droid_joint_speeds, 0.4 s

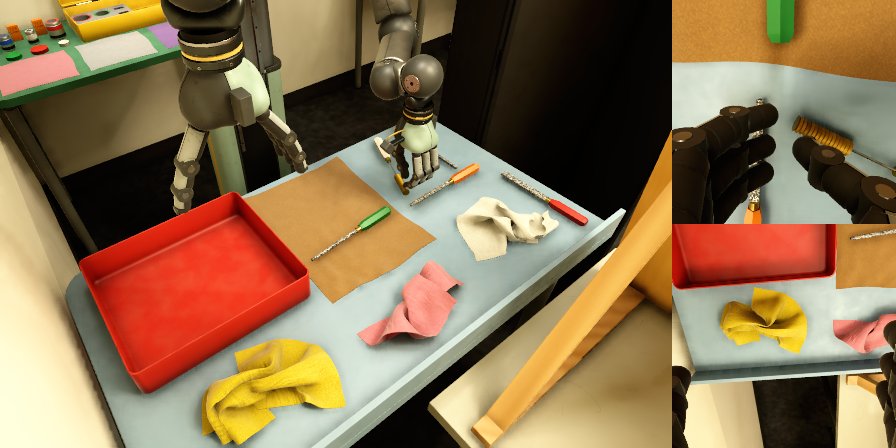R joints 127 42 -130 98 -74 25 50, 548 -307 363, 0 0 -100, 0 100 0, 126, tips 0 -75 145, 23 74 147, 0 74 147, -23 74 147. L joints 11 17 -46 106 61 -112 -14, 426 129 70, 1 0 -100, -100 -1 -1, 11, tips 0 15 145, 23 -13 146, 0 -13 147, -23 -13 146. Torso joints 841. Base. Camera 974 -470 714, -58 41 -70, 60 80 -2

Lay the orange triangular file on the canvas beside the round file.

[0.00, 0.00, 0.00, 0.00, 0.00, 0.00, 0.00, 0.00, 0.000, 0.000, 0.000, 0.000, 0.000, 0.000, 0.000, 0.000, 0.000, 0.000, 0.000, 0.000, -0.11, 0.05, 0.48, -0.04, -0.01, -0.01, -0.46, 0.84, 0.000, 0.007, 0.000, 0.000, -0.009, 0.000, 0.000, -0.008, 0.000, 0.000, -0.008, 0.000, 0.000, 0.000, 0.000, 0.000]
